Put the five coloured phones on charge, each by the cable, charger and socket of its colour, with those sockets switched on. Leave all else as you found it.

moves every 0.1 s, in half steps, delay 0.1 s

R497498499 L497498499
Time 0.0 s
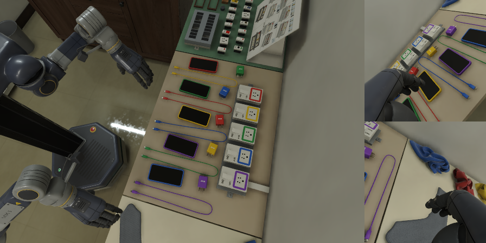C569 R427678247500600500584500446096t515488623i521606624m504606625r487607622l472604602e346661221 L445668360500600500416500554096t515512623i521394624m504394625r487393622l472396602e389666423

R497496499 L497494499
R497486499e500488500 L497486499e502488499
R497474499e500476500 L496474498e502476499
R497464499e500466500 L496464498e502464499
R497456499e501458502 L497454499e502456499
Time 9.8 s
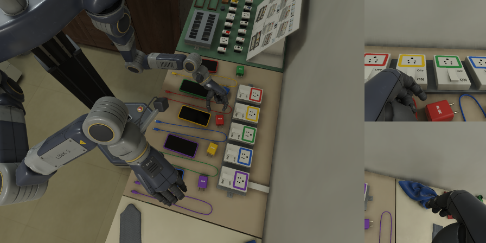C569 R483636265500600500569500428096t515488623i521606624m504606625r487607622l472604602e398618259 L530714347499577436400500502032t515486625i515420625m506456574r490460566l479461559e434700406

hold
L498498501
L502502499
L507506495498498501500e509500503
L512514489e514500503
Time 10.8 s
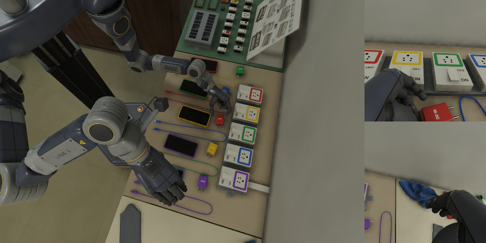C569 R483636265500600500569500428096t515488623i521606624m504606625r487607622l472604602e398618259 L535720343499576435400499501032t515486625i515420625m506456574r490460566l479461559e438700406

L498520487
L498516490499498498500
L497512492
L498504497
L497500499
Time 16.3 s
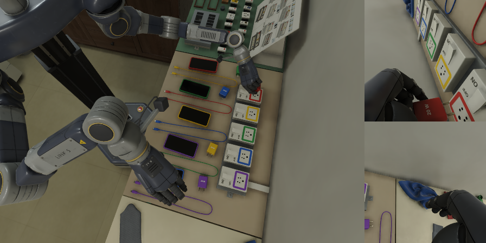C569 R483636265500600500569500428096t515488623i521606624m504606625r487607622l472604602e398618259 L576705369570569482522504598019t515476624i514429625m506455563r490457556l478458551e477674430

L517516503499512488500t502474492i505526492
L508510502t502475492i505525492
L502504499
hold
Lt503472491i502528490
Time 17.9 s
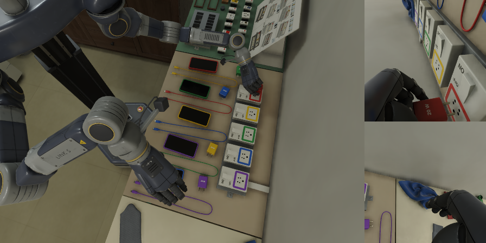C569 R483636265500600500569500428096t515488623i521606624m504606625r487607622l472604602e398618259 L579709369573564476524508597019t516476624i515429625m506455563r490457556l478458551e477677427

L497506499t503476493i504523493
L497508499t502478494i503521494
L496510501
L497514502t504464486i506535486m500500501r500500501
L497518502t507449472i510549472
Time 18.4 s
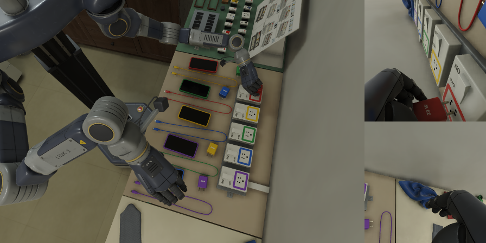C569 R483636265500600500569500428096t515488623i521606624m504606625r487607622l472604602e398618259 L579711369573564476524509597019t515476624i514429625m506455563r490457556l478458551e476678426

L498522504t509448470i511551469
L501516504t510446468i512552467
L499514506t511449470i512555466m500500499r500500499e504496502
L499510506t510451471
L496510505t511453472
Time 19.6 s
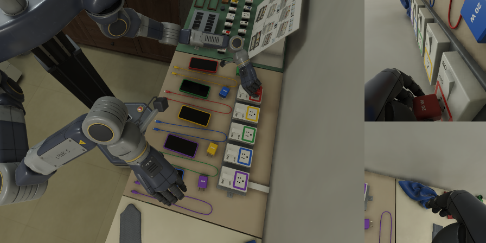C569 R483636265500600500569500428096t515488623i521606624m504606625r487607622l472604602e398619259 L580714371574563476524509597014t511467622i514421623m506455563r490457556l478458551e477678425

L496500498t500501500i500497500
L498498497t501502500i500496500
Lt501502500i500496500
L495494493t503518501i501492501m500501505r500502504l501502503
L495494493t504521501i501495501r500501504l500501503
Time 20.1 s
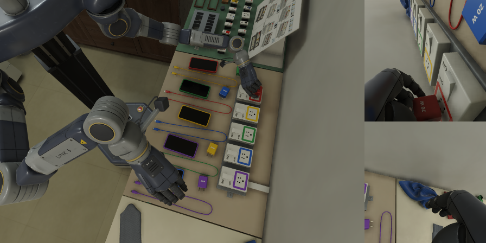C569 R484636265500600500569500428096t515488623i521606624m504606625r487607622l472604602e398619259 L580715371573564476524509597020t511471623i513417624m506455563r490457556l478458551e477678426

L497494495502500499500i501500501m500501511r500502507l500501504
L498490494504502499500t502505501i501505501m500499508l500501502
L503482498510504498500i501506501m500499508r500500504l501503504
L508480502514506495500t500497500m500500507r500500502l501502503
L516488499510506498500t500498500m500501502r500500502l501501503
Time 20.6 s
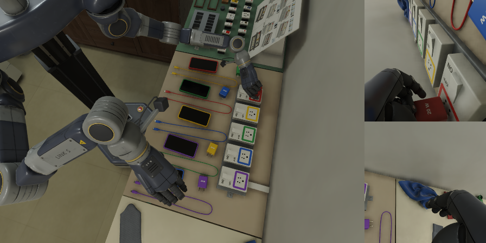C569 R483636265500600500569500428096t515488623i521606624m504606625r487607622l472604602e398618259 L580712369573564478526504597039t515490624i515417625m506455574r490459563l478460556e478677426

L523502494m500501498
L517514496r500500501
L504522499l500499501
L497530502
L495542503
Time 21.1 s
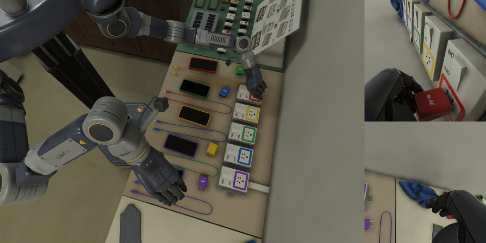C569 R483636265500600500569500428096t515488623i521606624m504606625r487607622l472604602e398618259 L584713368574564478528500596036t515488624i515419626m506456573r490459566l479461559e483674423

L496548505
L498546504
L498538504
L496526505
L492506506e490502514
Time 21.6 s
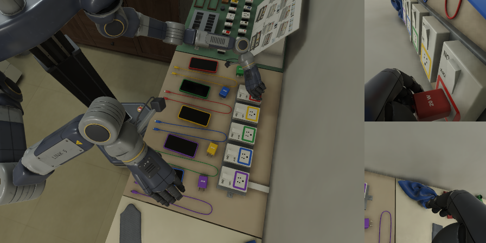C569 R482635265500600500569500428096t515488623i521606624m504606625r487607622l472604602e398619259 L584714368574564478528501596036t515488624i515419626m507456571r490459566l479461559e484674422

L481488511m499500504e481502525
L455482516m499501503e458516534
L432482525502500496500e439528538
L426492537508500494500m500500499e433528537
L433502544515500494500e440520532
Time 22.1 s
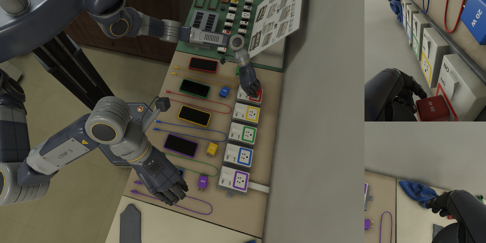C569 R484636265500600500569500428096t515488623i521606624m504606625r487607622l472604602e398618259 L574712373574564480528498596035t515488624i515419626m506457576r490459566l479461559e471679431

L452514540517500496500
L471524532515500497500
L485530517
L492530506
L496530501
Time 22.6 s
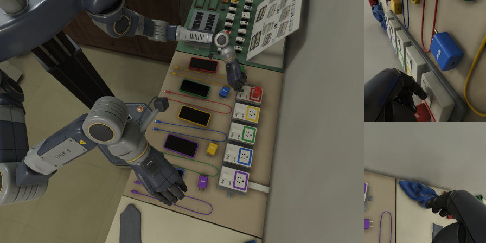C569 R483636265500600500569500428096t515488623i521606624m504606625r487607622l472604602e398618259 L565716381576563487527486595035t515488624i514419625m506457574r490459566l479461559e463682434

L498530501
L500512500i503499500
L500490500
L500462500i504499500
L498438501e515476521
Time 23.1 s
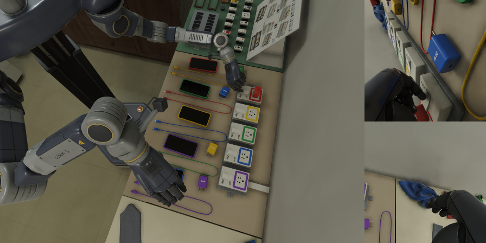C569 R484636265500600500569500428096t515488623i521606624m504606625r487607622l472604602e398619259 L565716381576564487528487595035t515488624i515419625m506457574r490459566l479461559e463682434

L496440501i499500500e514476520
L496458501e511484512
L497478499
hold
L500498500
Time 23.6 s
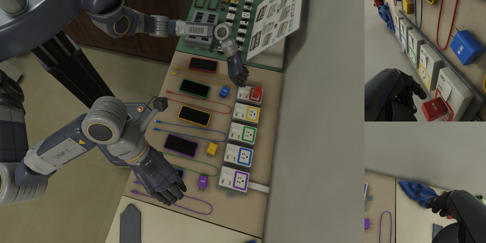C569 R483636265500600500569500427096t515488623i521606624m504606625r487607622l472604602e398618259 L564705381576564487528486595035t515488624i515418625m506457574r490459566l479461559e465678437

hold
hold
hold
L492498491501496504500t500496500i500504500
L489500481502490510500t501485499i502515499m500500498r500500498l500500499
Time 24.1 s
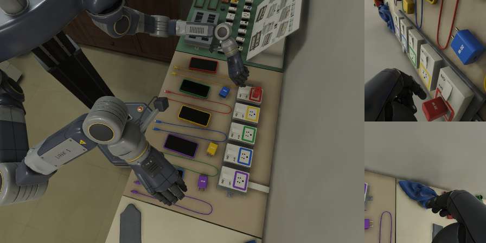C569 R483636265500600500569500428096t515488623i521606624m504606625r487607622l472604602e398618259 L565705381576564487528486595035t515488624i515418625m506457574r490459566l479461559e465678438

L481500465502480520500t500494500i500506500m500500499r500501500l501500500
L473500451501470529500t500502500i500498500m501500500r500500501l500500501
L467502438501464536500m500500501l500500501
L463502433498458543500m500500501
L461502430495456545500i500498500
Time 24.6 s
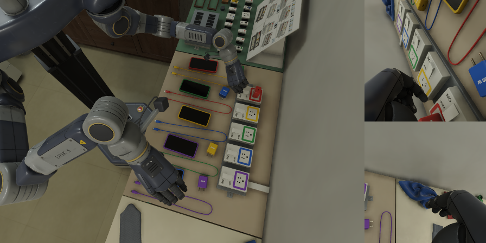C569 R483636265500600500569500428096t515488623i521606624m504606625r487607622l472604602e398618259 L559706371561580503509489599029t515484624i515423625m506457574r490460566l479461560e470676435

L464502430492456545500e550484463
L464500430489456544500
L463502433486456544500
L462502434481456543500
L462504434477456540500
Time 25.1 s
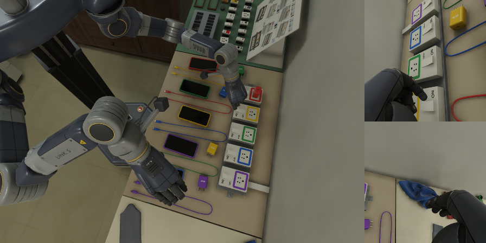C569 R483636265500600500569500428096t515488623i521606624m504606625r487607622l472604602e398618259 L547708352518598513472493596032t515485624i515421625m506457574r490459566l479461560e482674425

L461504437475458537500
L461506437473458535500e491524472
L459506438470456533500e480530475
L459508438467456530500e466538475
L458510439464458529500
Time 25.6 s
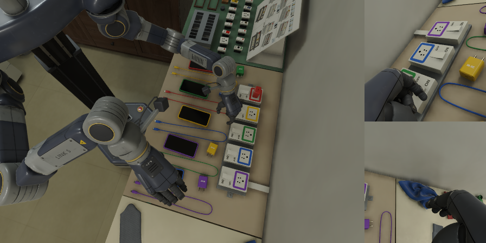C569 R483636265500600500569500428096t515488623i521606624m504606625r487607622l472604602e398618259 L536710333481597487437498577032t515485624i515421625m506457574r490459566l479461560e480680416

L457514442464458525500
L462516449466462521500
L468514457471468518500
L477510470479476512500
L485506481487486506500
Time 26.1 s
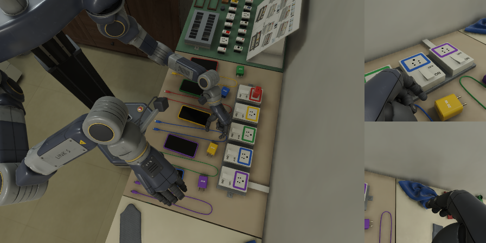C569 R483636265500600500569500428096t515488623i521606624m504606625r487607622l472604602e398618259 L525713316471581449413500549032t515485624i515421625m506457574r490459566l479461560e463693409

L492502491494494502500
hold
hold
L501502497500500500500
L504506492
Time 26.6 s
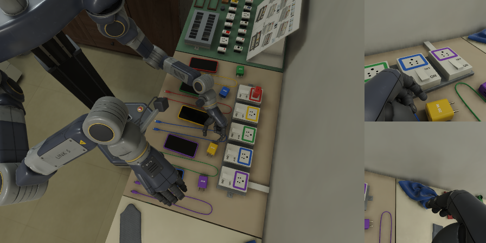C569 R483636265500600500569500428096t515488623i521606624m504606625r487607622l472604602e398618259 L523714313473577442410500543032t515485624i515421625m506457574r490459566l479461560e459695407

L507514485
L508520480
L507524475
L505526475
L500526478
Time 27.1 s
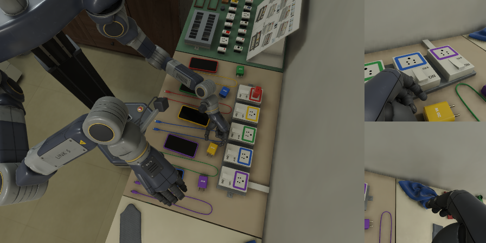C569 R483636265500600500569500428096t515488623i521606624m504606625r487607622l472604602e398618259 L526719309472577442410500543032t515485624i515421625m506457574r490459566l479461560e462694406

L493524483
L492520488
L493516490e506498498
L495510493
L498504497
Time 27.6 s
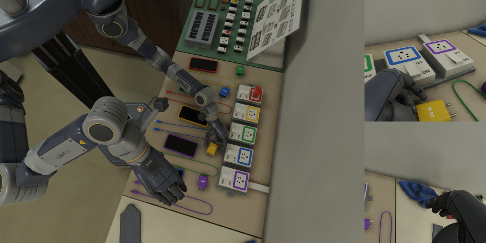C569 R483636265500600500569500428096t515488623i521606624m504606625r487607622l472604602e398618259 L525726304472577442410500543032t515485624i515421625m506457574r490459566l479461560e464694404

L496502498
hold
hold
Lt500495500i500504500
Lt500494500i500510500
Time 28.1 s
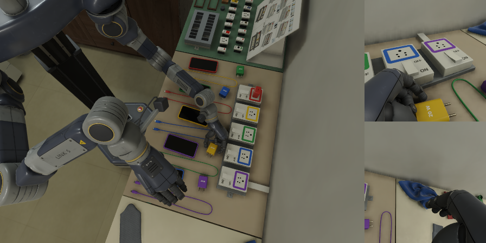C569 R483636265500600500569500428096t515488623i521606624m504606625r487607622l472604602e398618259 L525727303472577442410500543032t515485624i515421625m506457574r490459566l479461560e464694404

hold
Lt500496500i500504500
Lt500496500i500503500
Lt500490498i501510498r500500499
Lt503468490i505532489m500500497r500500497l500500498
Lt506451476i509547473l501500497
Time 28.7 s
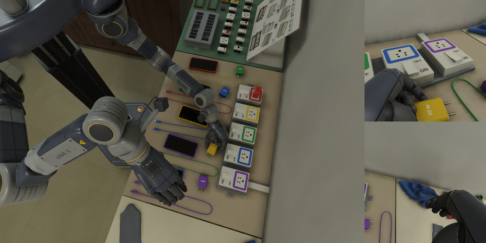C569 R483636265500600500569500428096t515488623i521606624m504606625r487607622l472604602e398618259 L525727303472577442410500543020t515478624i516430625m506457574r490459566l478461560e463694404

Lt506451475i505548471m500500497r500500497
Lt510450473i499548469m500500497r500500497l501499497
Lt511454477i505548473m500500497r500500497
Lt511460481i507548476m500500497r500500497l500500498
Lt509465485i507548479m500500497r500500497l500500498
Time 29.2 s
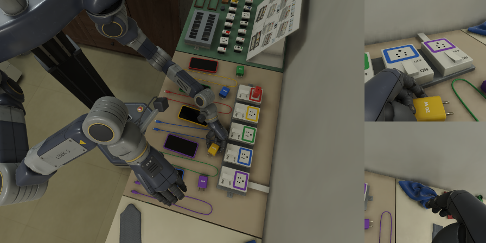C569 R483636265500600500569500428096t515488623i521606624m504606625r487607622l472604602e398618259 L525727303472577442410500543015t513471622i516426625m506456569r490459561l479460556e464694404

Lt506470488i506543483m500500497l500500498
L497496502t502473490i506539486m500500497r500499497l500499498
L498490501t500477492i506535489m500500497l500499498
L498484501t499479493i504529491l500499498
L494468502t499481495i502523494m500499498r500499499
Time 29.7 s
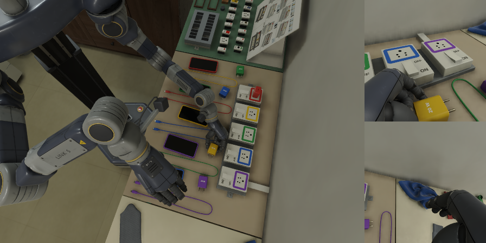C569 R483636265500600500569500428096t515488623i521606624m504606625r487607622l472604602e398618259 L525725304472577442410500543018t519477624i515430625m506456564r490459557l478459552e464694404

L490454502t498485496i503517496l500499499
L486448505t498486497i502515497m500499499r499499499
L485450506t499487497i502513497r499499499
L485462503t500485497i502516496
L490476502t501483496i503518495
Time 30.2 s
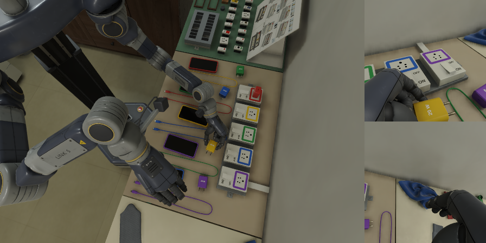C569 R483636265500600500569500428096t515488623i521606624m504606625r487607622l472604602e398618259 L523715304473577442410500543020t516478624i514430625m506455563r490458556l478458551e463694404

L494486502t501480495i504521494
L496494501t501479494i504521493
Lt501476494i503524493
Lt502475493i503525492
L498498501t502470491i504529490
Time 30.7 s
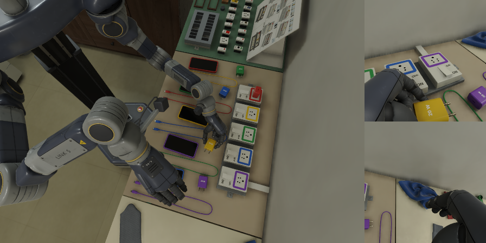C569 R483636265500600500569500428096t515488623i521606624m504606625r487607622l472604602e398618259 L521711305473577442410500543020t515478624i515431625m506455563r490457556l478458551e463694404

L502494503503504498500t502473492i505527491
L507486507508510494500t502476494i504523493e533482509
L515478511516518489500t501479495i503520494
L525470519525526483500t501482496i501517495
L532464524530532477500t501484497i502516496
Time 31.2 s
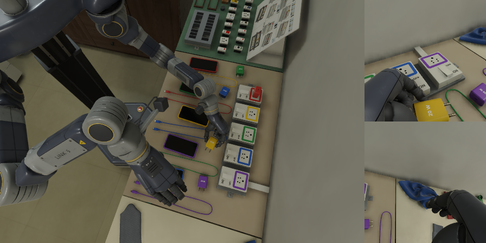C569 R483636265500600500569500428096t515488623i521606624m504606625r487607622l472604602e398618259 L524709306472582450413501550020t515478624i515431625m506455563r490457556l478458551e469690406

L537462528532538473500t501486497i502513497
L539470531533540470500t501487497i502512497
L540478533530540467500t501488498i502511498
L541488535527538465500t501487498i502512497e538456510
L541494538524538461500t501482496i502516495e527464515
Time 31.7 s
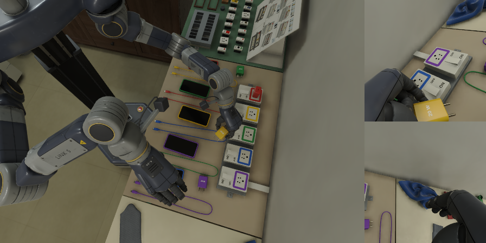C569 R483636265500600500569500428096t515488623i521606624m504606625r487607622l472604602e398618259 L536702317488599488440502580021t515479624i515431626m506455563r490457556l478458551e489674408

L542498539521540461500
L543498541518540459500t501483496i502516496
L541498542514538456500t501480495i503519495
L540500543512538455500t502477494i504522494
L541502545508540455500t502478494i504522493
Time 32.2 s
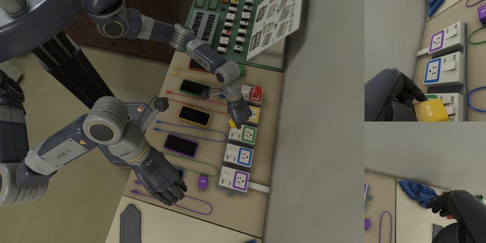C569 R483636265500600500569500428096t515488623i521606624m504606625r487607622l472604602e398618259 L550702328527596503475504597020t515478624i515431625m506455563r490457556l478458551e489670416

L541504545505540455500t501480495i503520494e480504538
L544506545503540454500t501481496i502518495
L542508544498540455500t502482496
L540512540496534459500i502517495
L537516533496528466500t501483497i502516496
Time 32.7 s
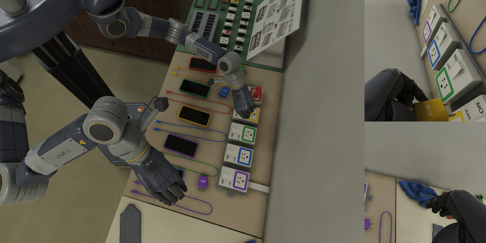C569 R483636265500600500569500428096t515488623i521606624m504606625r487607622l472604602e398618259 L563703339560579490511504599020t515479624i515431625m506455563r490457556l478458551e483673424

L531518520497522475500t501484497i502515496
L522518511499514484500t501485497
L512512504t501486497i502513497
L504506499501502497500t500487497i501512497
L502502499
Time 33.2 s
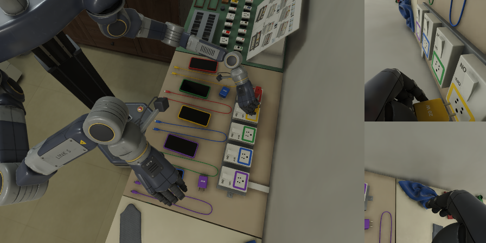C569 R484636265500600500569500428096t515488623i521606624m504606625r487607622l472604602e398618259 L571707344572565477528503596021t515479625i515431625m506455563r490457556l478458551e481676423

hold
Lt501484497i502514496
Lt501483496i502516495
Lt501482496i503517495
Lt501480495i503519495
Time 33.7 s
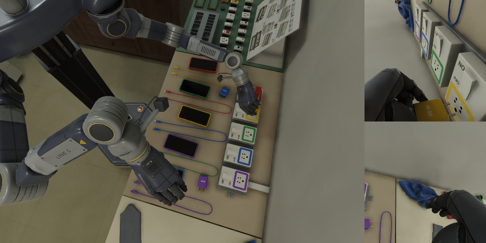C569 R483636265500600500569500428096t515488623i521606624m504606625r487607622l472604602e398618259 L572708343572565477528503596021t515479624i515431625m506455563r490457556l478458551e481676422

Lt502475493i504523493
L496498501
L494500499503500501500t502476494
L493502497504500499500t501478494i503522493
L493502497504500499500i503521494
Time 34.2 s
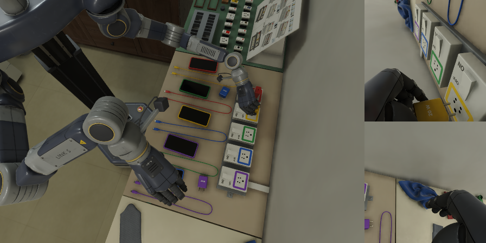C569 R483636265500600500569500428096t515488623i521606624m504606625r487607622l472604602e398618259 L572708343572565477528502596020t515478624i515431625m506455563r490457556l478458551e481676422

L494506499t502480495i503520494
L497508499t502481496i503519495
L497510499t502482496i502518495
L496510501t502477494i503523493m500500501
L497512502t504461485i506537483r500500501l501501501
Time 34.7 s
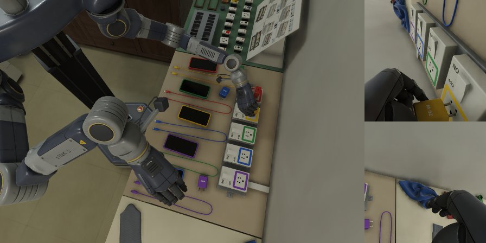C569 R483636265500600500569500428096t515488623i521606624m504606625r487607622l472604602e398618259 L571711343572566479528500596020t515478624i516431625m506455563r490457556l478458551e480677422

L498512504t506450476i509547473
L499514506
L501514509r500499499
L501512509t508456479i510547475m500500499l500499499
L500512510t507460481i509548476e502496503
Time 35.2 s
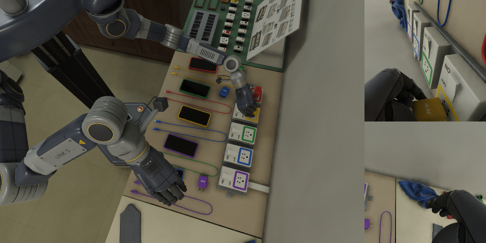C569 R483636265500600500569500428096t515488623i521606624m504606625r487607622l472604602e398618259 L572713344573565478528501596017t513473623i514427625m506455564r490457557l478459552e480678421

L500512510t507462483i509547478
L500512510t506463484i509546479
hold
Lt506464485i509545480
hold
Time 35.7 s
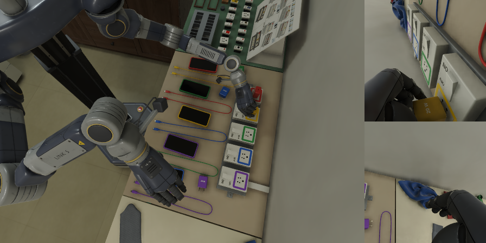C569 R483636265500600500569500427096t515488623i521606624m504606625r487607622l472604602e398618259 L572714344573565478529501596017t514473624i514427625m506455563r490457556l478458551e480677422

Lt506465486i509544481
Lt504473490i506535488
L500510507t501490498i502512498
L499508506t500501500i500499500
L498504504t500502500i499498500
L498500501t501503500i500497500
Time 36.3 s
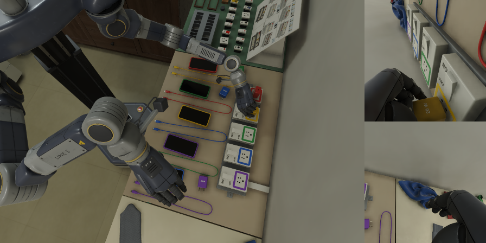C569 R483636265500600500569500428096t515488623i521606624m504606625r487607622l472604602e398618259 L572714345572566478528501596020t513475624i514424625m506455563r490457556l478458551e480678422

L497494499t500504500i500497500
L496492498t501513500i501490500m500502504r500502503l501502503
Lm500501509r500501503l500501503
L496494498t501508500i501496500m500501509r500502507l501502505
L497492499i501503500m500500507r500500504l500501503
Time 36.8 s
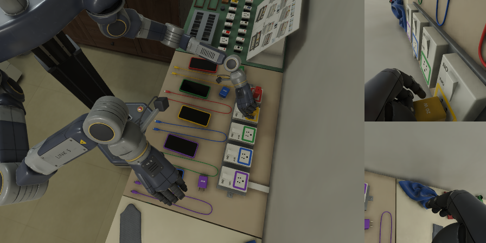C569 R483636265500600500569500428096t515488623i521606624m504606625r487607622l472604602e398618259 L572714345572566479528500596036t515487624i514415625m506457569r490458559l478459553e480677422

L500490500501500497500r500501503
L510486498r500500502l501501503
L521486495499500498500r500500502l501501503
L521500495499500498500m500499501r500500502
L515514497r500500502l500500502
